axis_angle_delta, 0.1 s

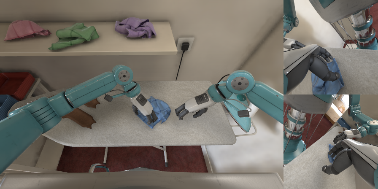R 345 -197 971, 0 0 -100, -7 100 0, 44, tips 15 17 124, 21 76 125, 4 76 125. L 357 -5 937, 0 1 -100, 58 82 0, 53, tips 15 -13 124, 21 -81 126, 4 -81 125. Base. Head 0 54. Camera 110 0 1457, 58 0 -81, 0 -100 0

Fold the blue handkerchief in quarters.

right position: 0.0 0.0 0.0; gripper: 4.4; thumb: 0.0 0.0 0.0; index: 0.0 0.0 0.0; middle: 0.0 0.0 0.0
left position: 0.2 -0.9 -0.4; rotation: 0.00 0.00 -1.00 2.0; gripper: 5.3; thumb: 0.0 0.0 0.0; index: 0.0 0.0 0.0; middle: 0.0 0.0 0.0
